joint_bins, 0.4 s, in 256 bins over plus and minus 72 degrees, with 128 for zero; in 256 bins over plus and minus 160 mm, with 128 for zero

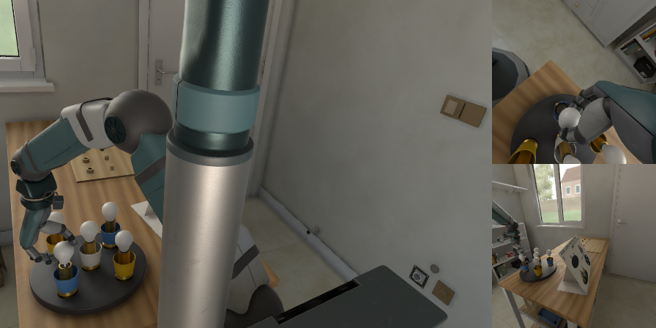R joints -24 38 90 53 -64, 536 190 163, -2 -60 -80, 2 80 -60, 38, tips 14 18 124, 22 72 125, 4 71 125. Torso joints 614. Base. Camera -235 280 796, 71 -55 -44, -55 -82 14

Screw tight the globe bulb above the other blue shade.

134 131 124 130 208 63 128 128 128 128 128 128 129 129 129 128 128 128 128
